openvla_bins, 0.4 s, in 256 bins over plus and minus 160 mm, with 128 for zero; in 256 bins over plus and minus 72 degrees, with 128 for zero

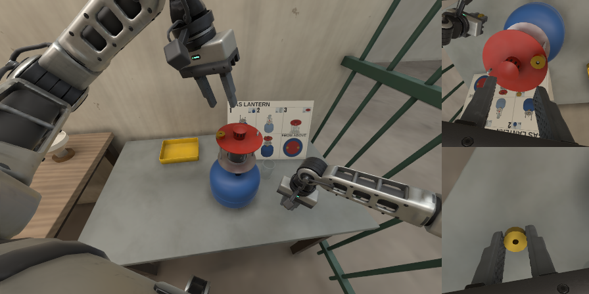R 249 214 550, 0 71 70, -85 -38 38, 25. L 3 -105 337, 33 61 72, -85 -14 50, 44. Base. Head 17 45. Camera 610, 0 -71 -71

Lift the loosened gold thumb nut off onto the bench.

128 152 152 128 131 131 35 126 147 161 132 144 181 102 128 128 128 128 128
